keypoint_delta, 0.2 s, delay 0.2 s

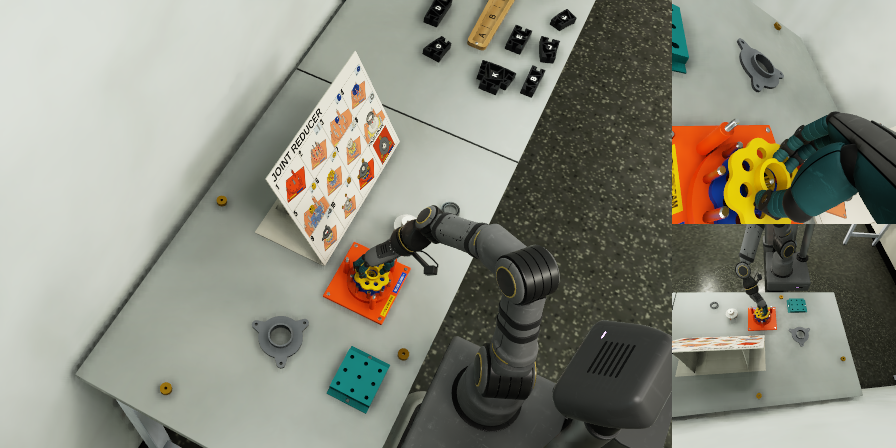R 153 1526 770, -5 100 4, -99 -4 -14, 29, tips 13 19 105, 18 61 105, 3 60 106. Base. Camera 1598, 4 86 51, 100 -4 0

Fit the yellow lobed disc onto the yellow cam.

R502504499481501499511501503t500509499i500495499m500496499 B500500500
